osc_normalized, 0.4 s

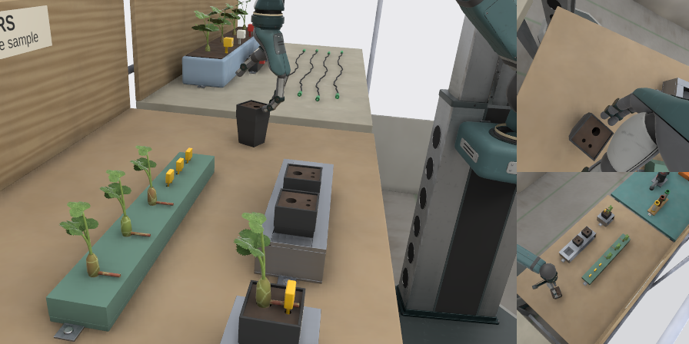R 99 -603 947, -32 -51 -80, 42 68 -60, 86, tips 15 -3 125, 21 98 126, 4 98 126. Base. Camera 1092 -531 1199, -91 -5 -41, -8 100 5

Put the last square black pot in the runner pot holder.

[-0.001, -0.002, -0.342, 0.001, 0.000, 0.013, -0.33, 0.001, 0.072, 0.003, -0.003, -0.048, 0.003, 0.003, -0.025, 0.000, 0.000, 0.000, 0.000]
